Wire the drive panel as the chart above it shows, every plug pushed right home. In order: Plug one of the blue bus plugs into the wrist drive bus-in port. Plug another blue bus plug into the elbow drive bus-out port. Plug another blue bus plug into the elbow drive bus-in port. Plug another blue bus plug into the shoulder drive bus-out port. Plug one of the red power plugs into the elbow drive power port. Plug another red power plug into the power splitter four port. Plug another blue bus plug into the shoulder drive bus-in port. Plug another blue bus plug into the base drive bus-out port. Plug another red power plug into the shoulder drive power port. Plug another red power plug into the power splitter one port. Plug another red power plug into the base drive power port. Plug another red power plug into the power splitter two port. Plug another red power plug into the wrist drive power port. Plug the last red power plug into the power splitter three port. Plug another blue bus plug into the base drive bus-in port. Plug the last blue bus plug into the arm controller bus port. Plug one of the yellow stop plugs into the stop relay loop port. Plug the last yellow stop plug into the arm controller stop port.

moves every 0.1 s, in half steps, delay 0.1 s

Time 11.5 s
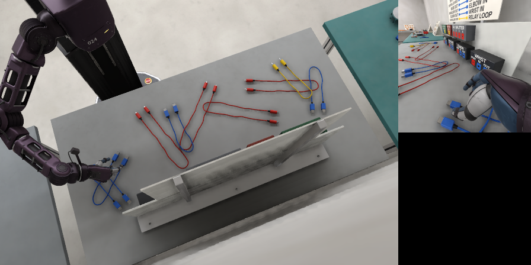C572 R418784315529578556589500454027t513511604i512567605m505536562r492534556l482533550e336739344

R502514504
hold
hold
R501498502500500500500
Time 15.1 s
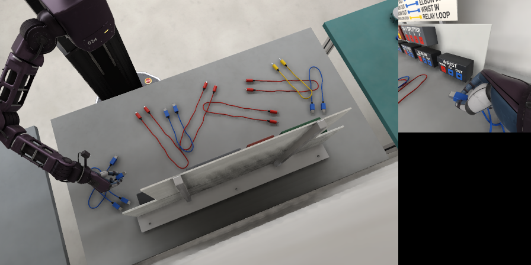C572 R423780299554577533552500415004t513527604i513550606m506538552r491535547l482535543e334734343

R502496486500528500500
R500498491500524500500
R500498496500520500500
R502498499498518501500
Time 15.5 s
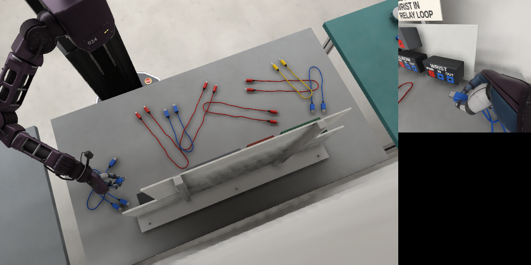C572 R423780297559577523537500407004t513527604i513550606m506538552r491536547l482535543e333734343

R501500502498514501500
R502500504500508500500
R501498502500504500500
hold
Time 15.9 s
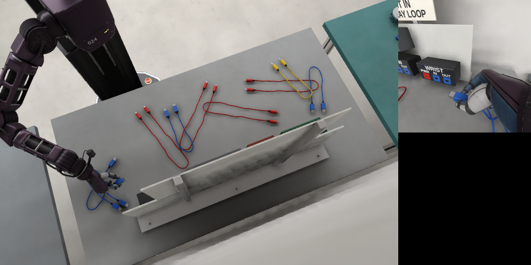C572 R423780296560578519531500405004t513527604i513550606m506538552r491536547l482535543e332735344

hold
hold
hold
R502500504
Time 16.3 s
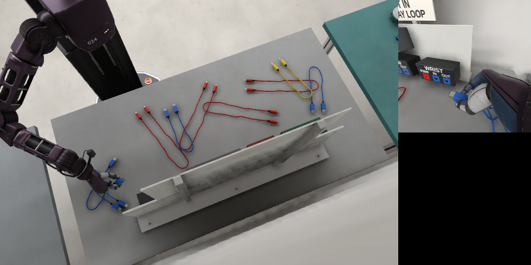C572 R423780296560578519531499405004t513527604i513550606m506538552r491536547l482535543e332735344

R501500506
hold
hold
hold
